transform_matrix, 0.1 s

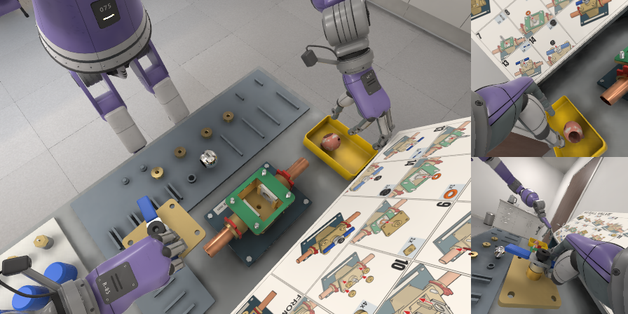R 518 -184 142, -7 46 -89, 25 87 43, 0, tips 16 45 121, 24 52 124, 5 42 119, -11 43 56. L 561 253 92, 6 0 -100, -99 12 -6, 66, tips 15 3 124, 17 -49 124, 4 -106 125, -12 -107 121. Base. Camera 655 -160 605, -37 30 -88, 66 75 -2
right matrix: -0.967 0.246 -0.070 0.518 0.188 0.869 0.458 -0.184 0.173 0.430 -0.886 0.142; gripper: 0.000; thumb: 0.016 0.045 0.121; index: 0.024 0.052 0.124; middle: 0.005 0.042 0.119; ring: -0.011 0.043 0.056
left matrix: -0.123 -0.990 0.065 0.561 -0.992 0.123 0.004 0.253 -0.012 -0.064 -0.998 0.092; gripper: 0.066; thumb: 0.015 0.003 0.124; index: 0.017 -0.049 0.124; middle: 0.004 -0.106 0.125; ring: -0.012 -0.107 0.121
base: 0.000 0.000 0.000

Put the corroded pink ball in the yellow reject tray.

right matrix: -0.966 0.249 -0.075 0.518 0.188 0.869 0.457 -0.185 0.179 0.427 -0.886 0.146; thumb: 0.017 0.071 0.108; index: 0.017 0.029 0.111; middle: 0.004 0.033 0.112; ring: -0.011 0.044 0.056
left matrix: -0.123 -0.990 0.064 0.561 -0.992 0.124 0.003 0.252 -0.011 -0.063 -0.998 0.104; thumb: 0.015 0.003 0.125; index: 0.017 -0.049 0.125; ring: -0.012 -0.106 0.122
